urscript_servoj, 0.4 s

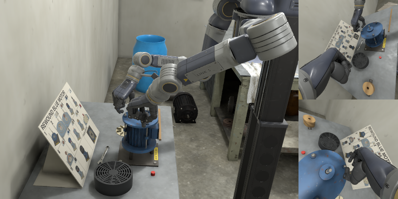R joints -5 18 -17 82 22 -67 -29, 494 -5 210, 0 -1 -100, 66 75 -1, 9, tips 17 30 106, 18 64 108, 6 43 74, -10 40 66, -21 39 59. L joints 80 99 -123 106 123 -24 -47, 409 294 324, 0 0 -100, -71 71 -1, 0, tips 21 -44 80, 17 -48 125, 6 -44 74, -10 -40 66, -22 -39 59. Torso joints 820. Base. Camera 406 1308 898, -1 -90 -43, -100 -2 5
servoj([-0.0865, 0.3214, -0.2881, 1.4308, 0.3884, -1.1691, -0.5105]) # right
rq_move(232) # right
set_thumb([0.017, 0.030, 0.106]) # right
set_index([0.018, 0.064, 0.108]) # right
set_middle([0.006, 0.043, 0.074]) # right
set_ring([-0.010, 0.040, 0.066]) # right
set_little([-0.021, 0.039, 0.059]) # right
servoj([1.3921, 1.7330, -2.1428, 1.8564, 2.1425, -0.4196, -0.8286]) # left
rq_move(255) # left
set_thumb([0.021, -0.044, 0.080]) # left
set_index([0.017, -0.048, 0.125]) # left
set_middle([0.006, -0.044, 0.074]) # left
set_ring([-0.010, -0.040, 0.066]) # left
set_little([-0.022, -0.039, 0.059]) # left
set_torso([0.820])
set_base([0.000, 0.000, 0.0000])

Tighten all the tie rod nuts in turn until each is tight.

servoj([-0.0796, 0.3239, -0.2894, 1.4026, 0.4185, -1.1599, -0.5657]) # right
set_index([0.017, 0.064, 0.108]) # right
set_middle([0.006, 0.043, 0.073]) # right
set_little([-0.022, 0.039, 0.059]) # right
set_thumb([0.021, -0.044, 0.081]) # left
set_middle([0.006, -0.044, 0.075]) # left
set_ring([-0.010, -0.040, 0.067]) # left
set_little([-0.022, -0.039, 0.060]) # left
set_base([0.000, 0.000, -0.0001])
